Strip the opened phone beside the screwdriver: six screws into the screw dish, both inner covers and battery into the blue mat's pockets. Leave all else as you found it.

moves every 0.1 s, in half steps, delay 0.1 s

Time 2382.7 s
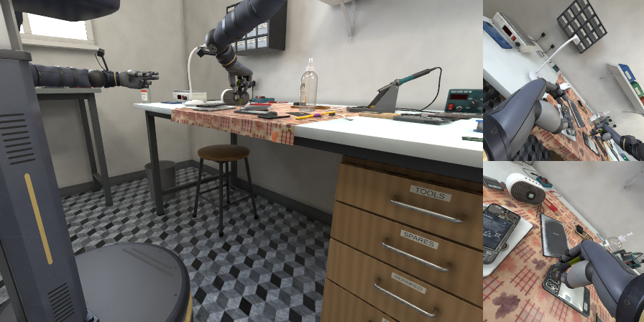C517 R497507497511599513563483576005t515536625i525556626m507555625r490541563l479540557e523439408 L403486529597500475475500403035t515478624i524428625m506428625r490460566l478461559e312483448

R500506500498508499500t501504499
R500502500t501503499
Rl500500501
Rr500500501
Rt501504499
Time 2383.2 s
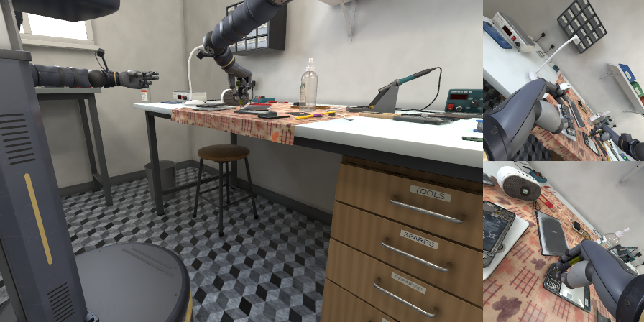C517 R497508497512599512567483572005t515535624i524557626m507555625r490540562l479540557e521441410 L403486529597500475475500403035t515478624i524428625m506428625r490460566l478461559e312483448

Rt501506499i499496499r500501500
Rr500501498l500500499
hold
Rt501505498l501500498
Rt501504499l501500499
Rt501503499i499497499
Rm500499500r500500501l500500501
Rt500503499
Rt500502499r500499502l500500502
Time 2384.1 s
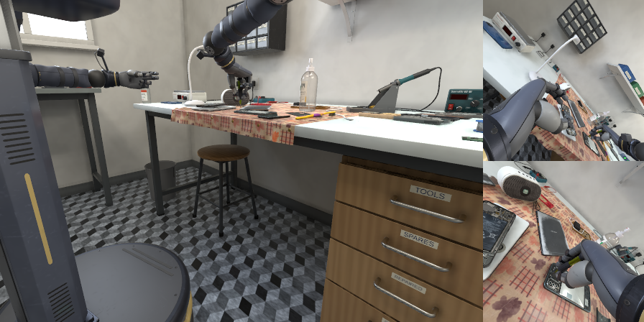C517 R497508497512599512567483572005t515536625i524557626m507555625r490541562l479540556e521441410 L403486529597500475475500403035t515478624i524428625m506428625r490460566l478461559e312483448

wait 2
Rt501505499
R498502499t501506498i499496498r500500499l501500499
R498504499
Rm500499499r500501498l500500498
R500504500t501506499i499495499m499498499
Rt501511497i498493498m499496498r500501498l500501498
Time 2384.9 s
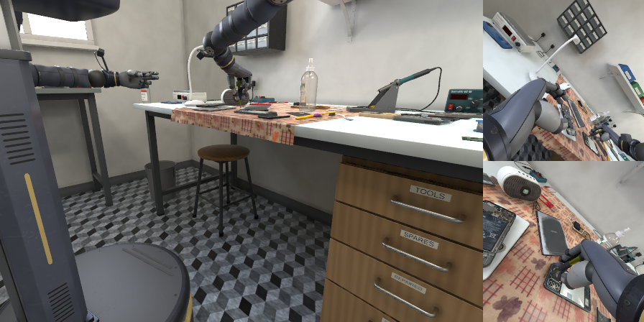C517 R497508497512598512567483572005t515536624i524557626m506555625r490541561l478540556e521441410 L403486529597500475475500403035t515478624i524428625m506428625r490460566l478461559e312483448

Rt502516495i498491497m499494497r500500497l501501498
Rt502515495r500501497l501501498
Rt502512496i498492497m500496498l500501498
Rt502510497i498494498m500497499r500501498l500501498
Rt502508498m501499500r500501498
Rt501507498i499495498
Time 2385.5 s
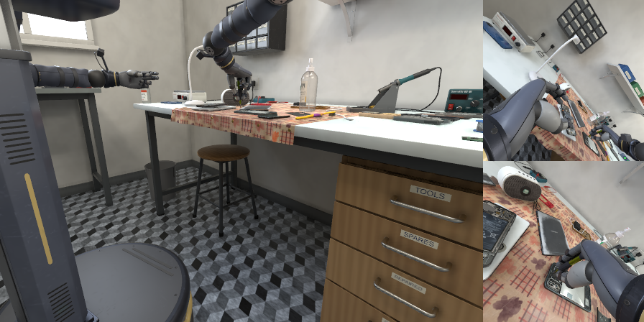C517 R497508497512598512567483572003t515537624i524556626m506553624r490542558l478542552e521441410 L403486529597500475475500403035t515478624i524428625m506428625r490460566l478461559e312483448

Rt501506498
Rt501505499i499496499m500499500r500500501
Rt501504499r500499502l500499501
Rl500499502
Rt501504499m499500500r500499502l501499503
Rt501503499i499497499r500499503
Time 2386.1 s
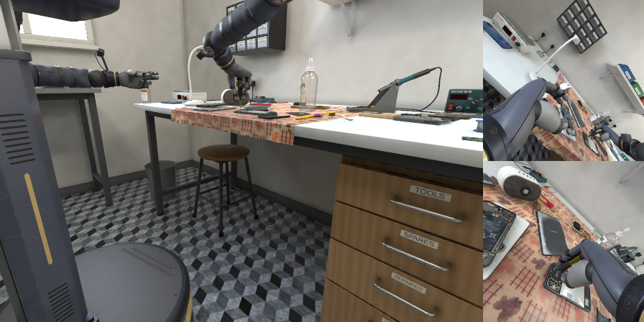C517 R497508497512598512567483572004t515536624i524557626m506554625r490542559l478541553e521441410 L403486529597500475475500403035t515478624i524428625m506428625r490460566l478461559e312483448

R501500498m500501500l501499502
R501496498t500502499r500500503l500499502
R500496500m501500500
R497496501t501505499i499495498m500498499
Rt501508498i499494498m500497499r500500499l500500499
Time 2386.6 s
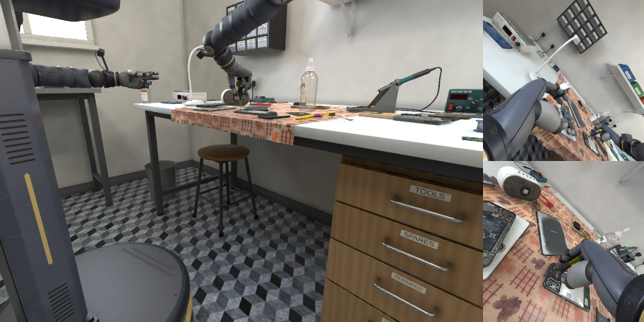C517 R497507496512599512567483572005t515535624i524557626m506555625r490541563l479539556e521441410 L403486529597500475475500403035t515478624i524428625m506428625r490460566l478461559e312483448

Rr499500497l500501498
R500504500
R500506500t501506498i499496498m500498499r500501497l501501498
R498506499t501505499i499496499m500499500r500501499
Rl501500500
